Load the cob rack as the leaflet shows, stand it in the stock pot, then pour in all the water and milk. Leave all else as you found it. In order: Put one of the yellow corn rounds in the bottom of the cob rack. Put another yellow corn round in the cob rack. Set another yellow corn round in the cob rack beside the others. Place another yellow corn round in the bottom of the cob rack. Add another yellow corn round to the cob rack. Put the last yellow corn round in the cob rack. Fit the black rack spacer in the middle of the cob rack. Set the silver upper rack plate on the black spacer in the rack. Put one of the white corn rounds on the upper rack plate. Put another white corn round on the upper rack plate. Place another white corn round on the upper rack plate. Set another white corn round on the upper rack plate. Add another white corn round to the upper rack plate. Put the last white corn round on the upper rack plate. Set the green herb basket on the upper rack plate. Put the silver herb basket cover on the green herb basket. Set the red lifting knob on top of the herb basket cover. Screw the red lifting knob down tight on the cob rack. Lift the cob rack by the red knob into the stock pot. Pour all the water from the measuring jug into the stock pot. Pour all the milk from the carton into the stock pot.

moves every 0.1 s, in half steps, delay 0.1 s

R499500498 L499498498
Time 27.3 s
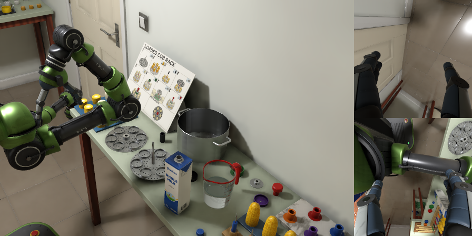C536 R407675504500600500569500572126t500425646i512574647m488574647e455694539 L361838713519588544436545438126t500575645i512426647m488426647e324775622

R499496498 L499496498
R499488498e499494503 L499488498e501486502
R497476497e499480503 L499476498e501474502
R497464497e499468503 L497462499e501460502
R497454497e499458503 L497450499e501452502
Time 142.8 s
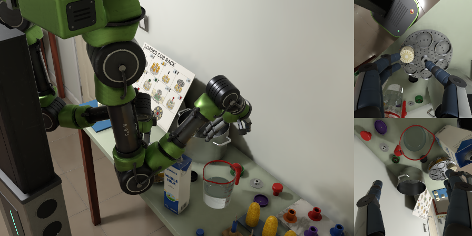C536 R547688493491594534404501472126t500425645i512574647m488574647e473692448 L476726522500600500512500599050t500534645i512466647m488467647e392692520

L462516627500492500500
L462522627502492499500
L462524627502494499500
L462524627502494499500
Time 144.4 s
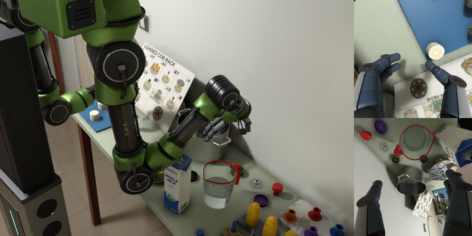C536 R547688494491594534404501472126t500425645i512574647m488574647e473692448 L451741609500600499495501600051t500534645i512466647m488466647e392692528

L476514579502496499500
L485508545
hold
hold
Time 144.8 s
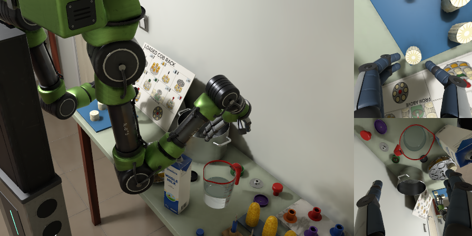C536 R547688494491594534404501472126t500425645i512574647m488574647e473692448 L447744621500600499493501600051t500534645i512466647m488466647e396691535

hold
hold
L500514500
L502528499501498502500
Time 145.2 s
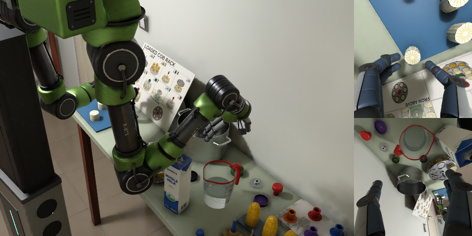C536 R547688493491594534404501472126t500425645i512574647m488574647e473692448 L447744622500600500493500600051t500534645i512466647m488466647e396691535

L501542497
L501544496t500497501i500504500m500504500
L499540496502500499500t500496501i500505500m500505500
L497532497t500496500i500505500m500505500
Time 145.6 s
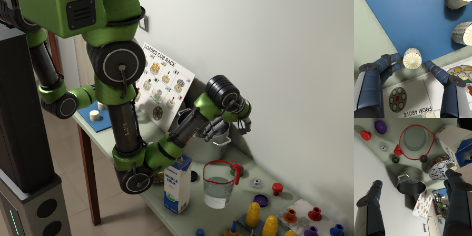C536 R547688494491594534404501472126t500425645i512574647m488574647e473692448 L448751621499600500492500600048t500533645i512468647m488468647e397690536

L497520499t500495500i500505500m500505500
Lt500495500i500505500m500505500
Lt500495500i500505500m500505500
Lt500500499i500505500m500501500
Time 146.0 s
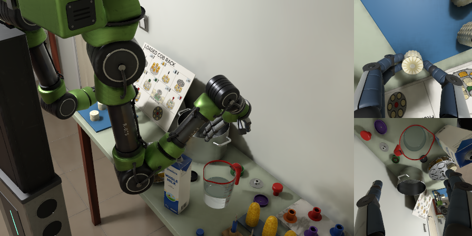C536 R547688494491594534404501472126t500425645i512574647m488574647e473692448 L448754621500600500492500600037t500528646i512474647m488473647e397690535

Lt500497499i500502499m500503499
L499496498t500491497i500505498m500507498
L503478491t500486496i500508497m500510497
L511460480t500486496i500509497m500510497
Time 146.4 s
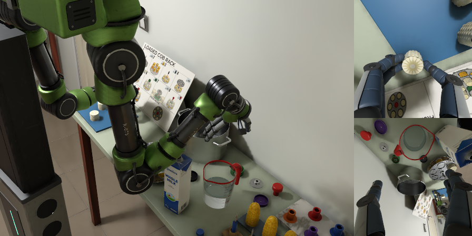C536 R547688494491594534404501472126t500425645i512574647m488574647e473692448 L448754621500600500492500600035t500527645i512475646m488474647e397690535

L528454447i500509498
L545458417
L559466392
L564468384t500488497
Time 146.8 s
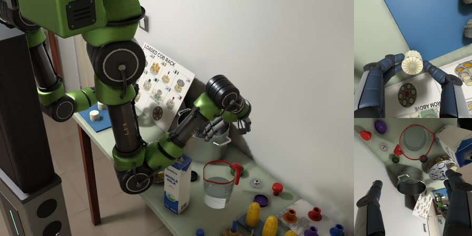C536 R547688494491594534404501472126t500425645i512574647m488574647e473692448 L453747612500600501492499600035t500526645i512475646m488474646e395691532

L564472382
L564472382
L564472384
L564472384
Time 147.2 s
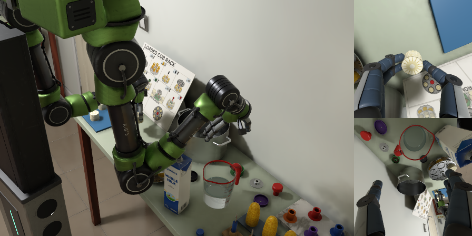C536 R547688493491594534404501472126t500425645i512574647m488574647e473692448 L465742592500600501492499600035t500526645i512475646m488474646e394692527

L564472384
L564472384
L564472384
L564472384
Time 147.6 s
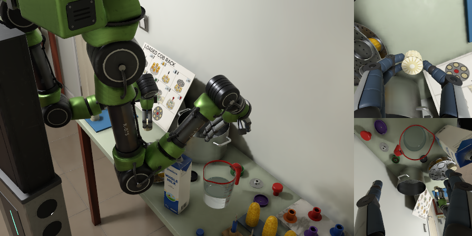C536 R547688493491594534404501472126t500425645i512574647m488574647e473692448 L476738573500600501492499600034t500526645i512475646m488474646e396692525

L564472384
L561472387
L552476404
L540482427
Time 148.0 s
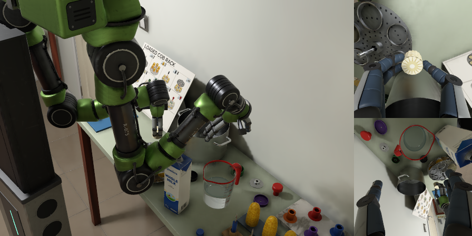C536 R547688493491594534404501472126t500425645i512574647m488574647e473692448 L487733553500600501492499600034t500526645i512475646m488474646e403691524

L522488457
L509494481
hold
hold
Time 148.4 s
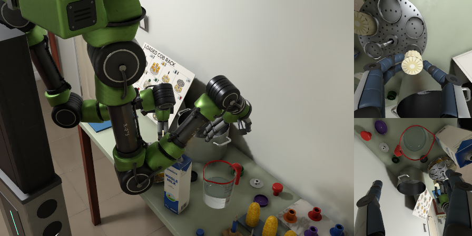C536 R547688493491594534404501472126t500425645i512574647m488574647e473692448 L492731546500600501492499600034t500526645i512475646m488474646e408690523

hold
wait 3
L496498501
hold
hold
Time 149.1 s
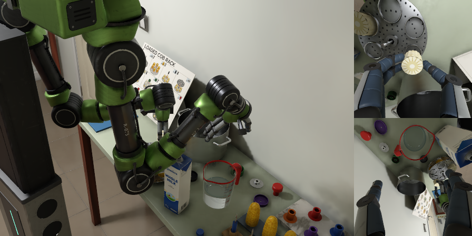C536 R547688493491594534404501472126t500425645i512574647m488574647e473692448 L491731546500600501492499600034t500526645i512475646m488474646e408690523

hold
L496514499
L496528499
L496540499
L496540501
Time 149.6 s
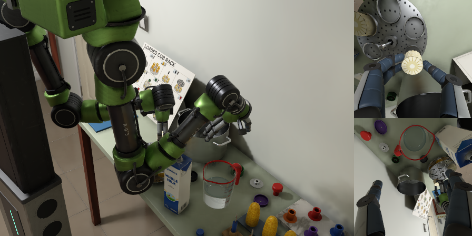C536 R547688493491594534404501472126t500425645i512574647m488574647e473692448 L491733546500600501492499600034t500526645i512475646m488474646e407690523

L496534501
L496528501t500491498i500508498m500508498
L498518501t500497499i500503499m500503499
Lt500501500i500499500m500499500
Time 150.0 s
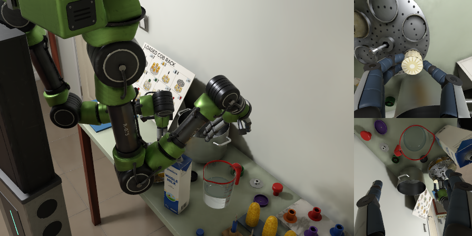C536 R547688493491594534404501472126t500425645i512574647m488574647e473692448 L491740546500600500492500600035t500526645i512475646m488474646e406690523

L497502499t500502500i500498500m500498500
L497496499t500503500i500497500m500497500
L497474499t500503500i500496500m500496500
L496448501t500503500i500496500m500496500
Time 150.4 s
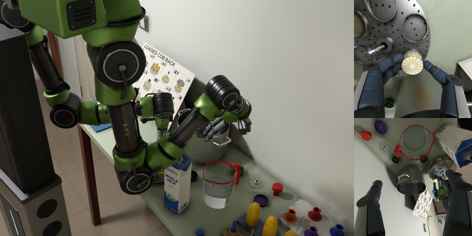C536 R547688493491594534404501472126t500425645i512574647m488574647e473692448 L491741546500600500492500600040t500529645i512473646m488472647e406690523

L483418512t500504500i500495500m500496500
L466408525t500504500m500497500
L436434549498502501500
L411474572t500502501
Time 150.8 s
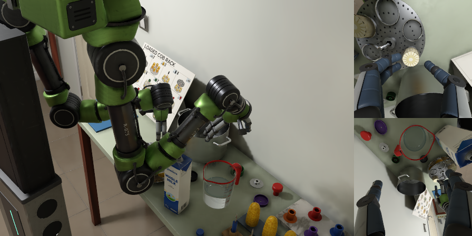C536 R547688493491594534404501472126t500425645i512574647m488574647e473692448 L489730548500600501492499600048t500533645i512468646m488467647e406690523

L393510586
L389522589500502500500
L389526589
L391526586502502499500
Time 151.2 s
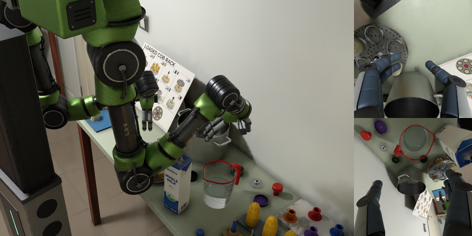C536 R547688493491594534404501472126t500425645i512574647m488574647e473692448 L473728561500600499493501600051t500535646i512467646m488467646e393692523

L391526586502502499500
L391526586
L391526588
L391526588503502501500
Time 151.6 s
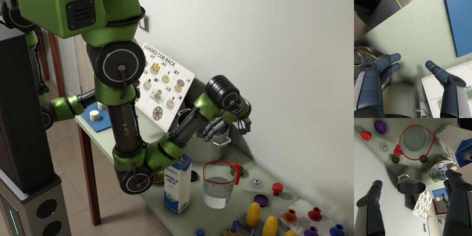C536 R547688493491594534404501472126t500425645i512574647m488574647e473692448 L455732576500600499495501600051t500535646i512467646m488467646e381692518

L391526586
L391526588
L391526588502502499500
L391526588
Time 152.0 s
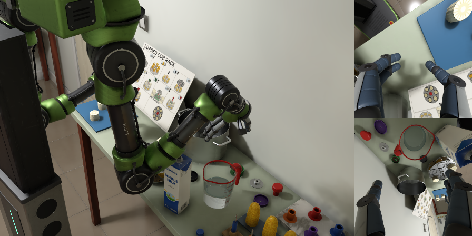C536 R547688494491594534404501472126t500425645i512574647m488574647e473692448 L436737591500600499496501600051t500535646i512467646m488467646e377691512

L391526588
L394524585503502501500
L410522574
L430516557
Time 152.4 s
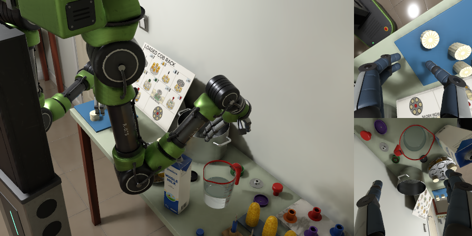C536 R547688493491594534404501472126t500425645i512574647m488574647e473692448 L418742605501600499497501600051t500535646i512467646m488467646e381691511

L456510535
hold
hold
hold
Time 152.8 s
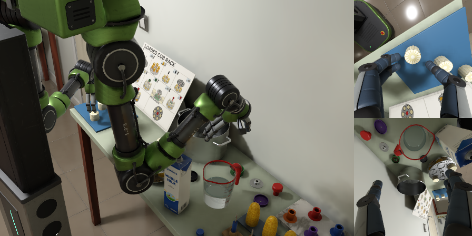C536 R547688494491594534404501472126t500425645i512574647m488574647e473692448 L409744613500600500497500600051t500535646i512467646m488467646e383692513

hold
hold
hold
L501500497
hold
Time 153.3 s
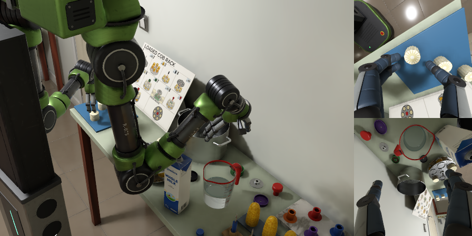C536 R547688494491594534404501472126t500425645i512574647m488574647e473692448 L409744613500600500497500600051t500535646i512467646m488467646e383692513

hold
hold
hold
L497512497500502500500
L495528497
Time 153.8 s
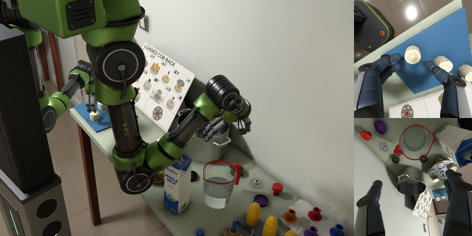C536 R547688494491594534404501472126t500425645i512574647m488574647e473692448 L409744613500600500497500600051t500535646i512467646m488467646e383692513

L495540497
L497544499t500495500i500504500m500504500
L497540499i500505500m500505500
L499532498t500495500m500505500
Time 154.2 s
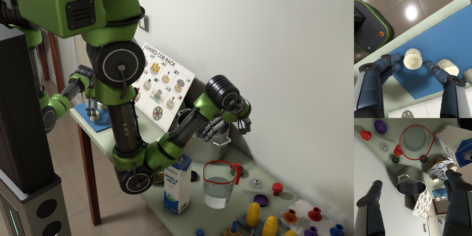C536 R547688494491594534404501472126t500425645i512574647m488574647e473692448 L409751613500600500498500600047t500533646i512468646m488468647e383692513

L499520498t500494500i500505500m500505500
Lt500494500i500505500m500505500
Lt500494500i500505500m500505500
Lt500499499i500499500m500501500
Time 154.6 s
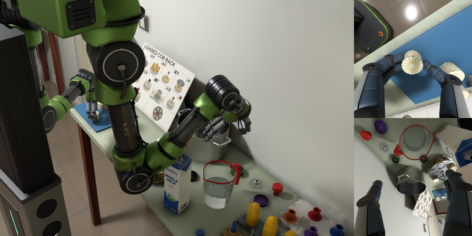C536 R547688494491594534404501472126t500425645i512574647m488574647e473692448 L409754613500600500498500600037t500527646i512474647m488473647e383692513

Lt500494498i500503499m500504499
L499496498t500489496i500507498m500508498
L504478492t500486496i500510498m500511497
L516460483
L542452460
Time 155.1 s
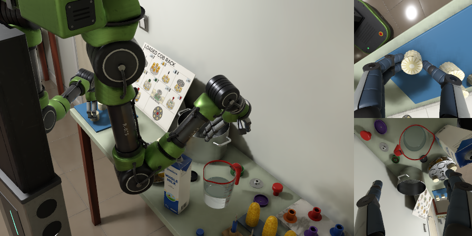C536 R547688494491594534404501472126t500425645i512574647m488574647e473692448 L409753612500600500498500600035t500526645i512474646m488473647e383692513

L570454436i500510497
L592462417
L598466411
L599468408
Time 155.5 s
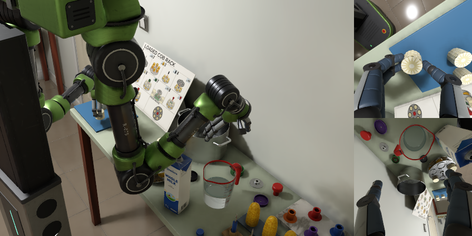C536 R547688494491594534404501472126t500425645i512574647m488574647e473692448 L419746604500600500498500600034t500525645i512474646m488473647e380691509

L599468408
L599468408
L600468410
L602466410
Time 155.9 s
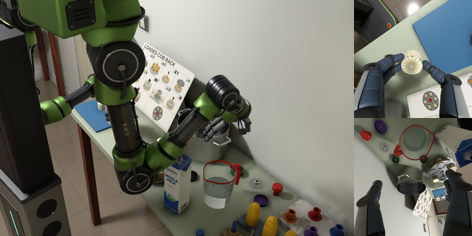C536 R547688494491594534404501472126t500425645i512574647m488574647e473692448 L436740588499600501498499600034t500525645i512474646m488473647e375691511

L602466410
L601466408
L599468408
L601468408
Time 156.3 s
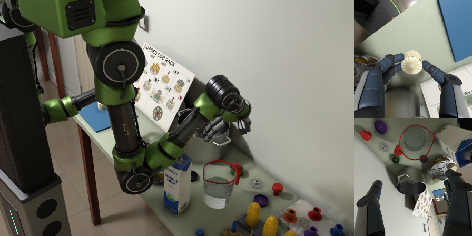C536 R547688494491594534404501472126t500425645i512574647m488574647e473692448 L454735573500600501498499600034t500525645i512474646m488473647e378692517

L599468408497502499500
L599466408
L600466410
L600468410
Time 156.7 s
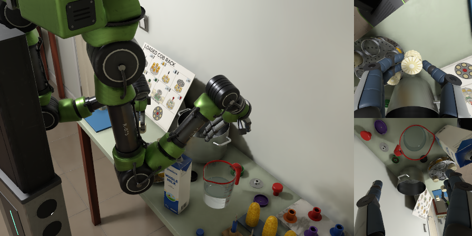C536 R547688494491594534404501472126t500425645i512574647m488574647e473692448 L471730558500600501499499600034t500525645i512474646m488473647e389692522

L600474410
L597494409
L595514414
L576528428
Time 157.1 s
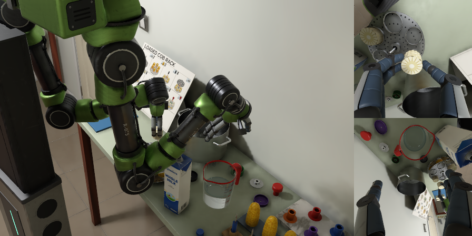C536 R547688493491594534404501472126t500425645i512574647m488574647e473692448 L489726543500600500499500600034t500525645i512474646m488473647e405690522

L557530447
L530522470
hold
hold
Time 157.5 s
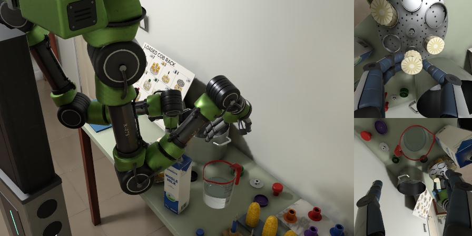C536 R547688493491594534404501472126t500425645i512574647m488574647e473692448 L500730532500600500499500600034t500525645i512474646m488473647e415688520

hold
hold
hold
hold
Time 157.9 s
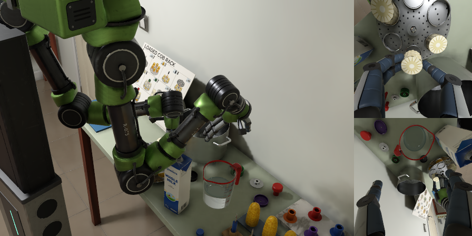C536 R547688493491594534404501472126t500425645i512574647m488574647e473692448 L501731532500600500499500600034t500525645i512474646m488473647e415687519

L496498501
hold
hold
L497512503500498500500
L497528505
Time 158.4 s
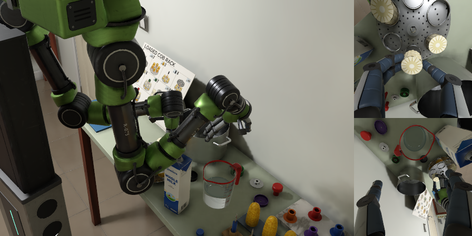C536 R547688493491594534404501472126t500425645i512574647m488574647e473692448 L500731532500600500499500600034t500525645i512474646m488473647e415687520

L497542505
L497544503500498500500
L498538501t500489497m500512496
L497530499t500492498i500508498m500509497
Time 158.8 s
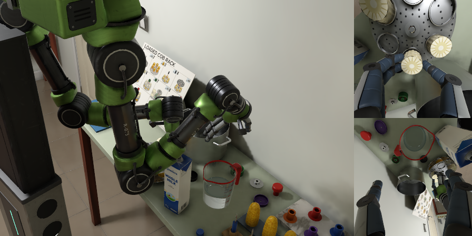C536 R547688493491594534404501472126t500425645i512574647m488574647e473692448 L500738533500600500498500600034t500525645i512474646m488473647e415688520

L497518499t500497499i500503499m500503499
Lt500501500i500499500m500499500
L498502501t500502500i500497500m500497500
L498496501t500503500i500496500m500496500
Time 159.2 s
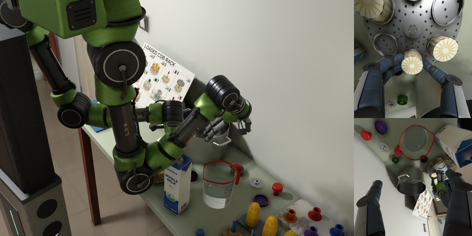C536 R547688493491594534404501472126t500425645i512574647m488574647e473692448 L501741533500600500497500600037t500527645i512473646m488472646e415688520

L496476501t500503500i500496500m500496500
L494452502t500504500i500496500m500496500
L487422512t500505500i500496500m500496500
L477406526
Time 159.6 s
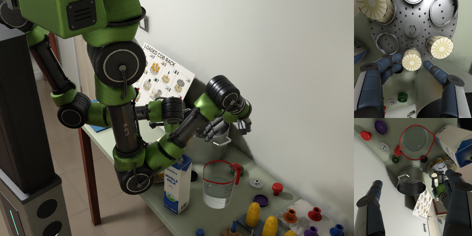C536 R547688493491594534404501472126t500425645i512574647m488574647e473692448 L500736533500600500497500600046t500531645i512469646m488468646e415688520

L454428554
L432464578t500502500
L415500598
L411514603
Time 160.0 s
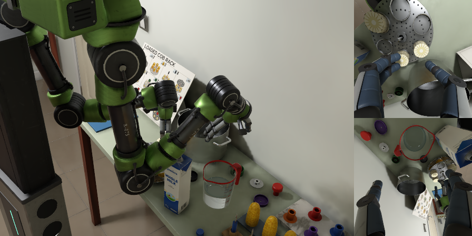C536 R547688493491594534404501472126t500425645i512574647m488574647e473692448 L493726542500600500497500600051t500535645i512467646m488466646e410689522

L411520603
L412520603
L412520603
L412520603
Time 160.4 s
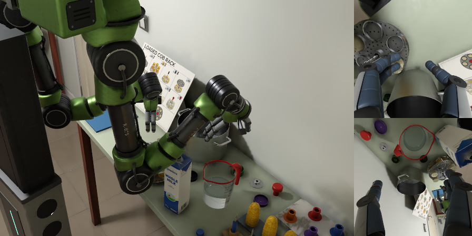C536 R547688493491594534404501472126t500425645i512574647m488574647e473692448 L478729560500600499497501600052t500535645i512467646m488466646e398691524

L412520603
L412520603
L412518603
L412520603
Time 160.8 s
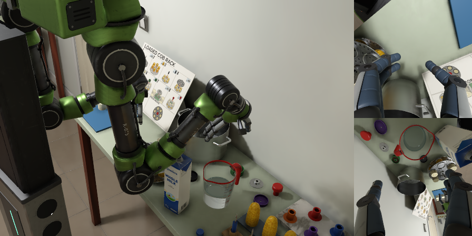C536 R547688493491594534404501472126t500425645i512574647m488574647e473692448 L463732578500600499497501600052t500535645i512467646m488466646e389692523

L412518603502500499500
L412520603
L412518603
L414520602
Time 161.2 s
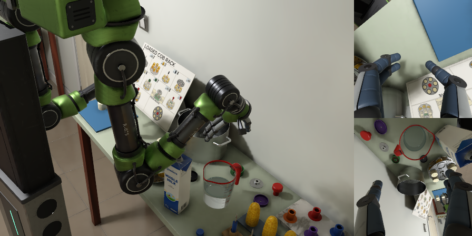C536 R547688493491594534404501472126t500425645i512574647m488574647e473692448 L448736596500600499497501600052t500535645i512467646m488466646e385692521

L415518604
L414520602
L412518603
L412518603
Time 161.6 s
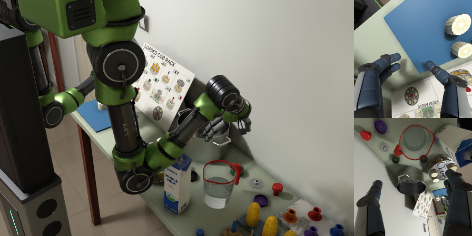C536 R547688494491594534404501472126t500425645i512574647m488574647e473692448 L434740613500600499497501600052t500535645i512467646m488466646e387692523

L412518603
L418518599
L429516583
L446512563
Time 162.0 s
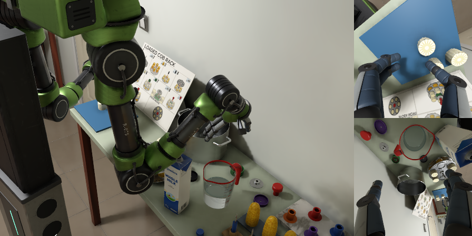C536 R547688494491594534404501472126t500425645i512574647m488574647e473692448 L419743631500600499497501600052t500535645i512467646m488466646e390692531

L467506535
L484500515
hold
hold
